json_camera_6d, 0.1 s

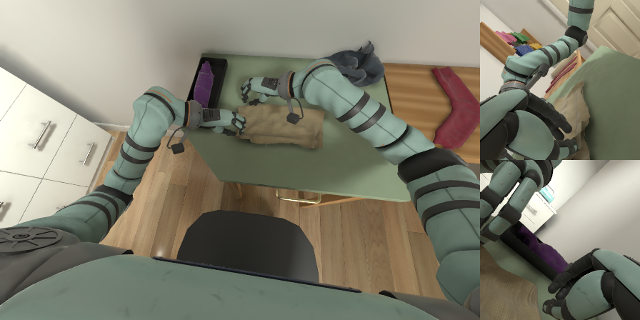R 27 -180 488, -35 15 92, -84 -48 -24, 8, tips 12 29 105, 18 49 105, 4 50 105. L -9 -79 453, 45 24 86, -88 26 39, 9, tips 13 -29 104, 18 -50 105, 3 -50 106. Base. Camera 1203, -4 -33 -94
{"right": {"position": [0.027, -0.180, 0.488], "rotation": [-0.411, 0.863, -0.294, -0.840, -0.484, -0.244], "gripper": 0.008, "thumb": [0.012, 0.029, 0.105], "index": [0.018, 0.049, 0.105], "middle": [0.004, 0.050, 0.105]}, "left": {"position": [-0.009, -0.079, 0.453], "rotation": [0.132, 0.933, -0.335, -0.882, 0.265, 0.390], "gripper": 0.009, "thumb": [0.013, -0.029, 0.104], "index": [0.018, -0.050, 0.105], "middle": [0.003, -0.050, 0.106]}, "base": [0.000, 0.000, 0.000]}

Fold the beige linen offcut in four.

{"right": {"position": [0.038, -0.180, 0.482], "rotation": [-0.403, 0.867, -0.294, -0.854, -0.472, -0.220], "gripper": 0.015, "thumb": [0.012, 0.023, 0.105], "index": [0.018, 0.055, 0.105], "middle": [0.004, 0.055, 0.105]}, "left": {"position": [0.001, -0.079, 0.448], "rotation": [0.140, 0.930, -0.340, -0.892, 0.268, 0.363], "gripper": 0.016, "thumb": [0.012, -0.023, 0.104], "index": [0.018, -0.056, 0.105], "middle": [0.003, -0.056, 0.106]}, "base": [0.000, 0.000, 0.000]}
